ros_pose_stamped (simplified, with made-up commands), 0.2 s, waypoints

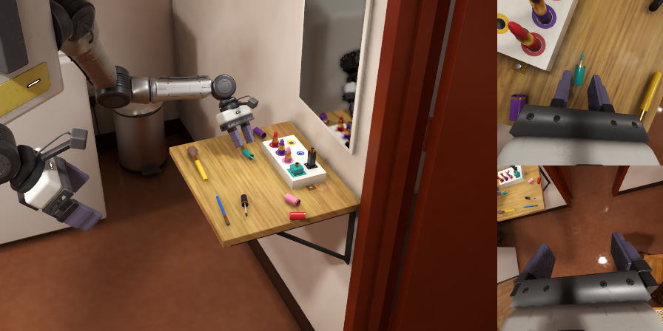R 505 -226 1319, 38 56 -74, 80 -59 -4, 94. L 299 617 888, 58 -24 -77, -37 -93 0, 30. Base. Camera 1188 -824 2016, -42 69 -58, 85 52 1
right_pose: {position: {x: 0.5052, y: -0.2260, z: 1.3191}, orientation: {x: -0.835, y: -0.413, z: -0.316, w: 0.180}}
right_gripper: {position: 0.0940}
left_pose: {position: {x: 0.2994, y: 0.6169, z: 0.8882}, orientation: {x: 0.925, y: -0.179, z: 0.329, w: 0.066}}
left_gripper: {position: 0.0305}
base: {forward: 0.0000, left: 0.0000, turn_left: 0.000}

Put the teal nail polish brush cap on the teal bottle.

right_pose: {position: {x: 0.5052, y: -0.2261, z: 1.3192}, orientation: {x: -0.835, y: -0.413, z: -0.316, w: 0.180}}
left_pose: {position: {x: 0.3078, y: 0.6132, z: 0.8682}, orientation: {x: 0.925, y: -0.179, z: 0.329, w: 0.066}}
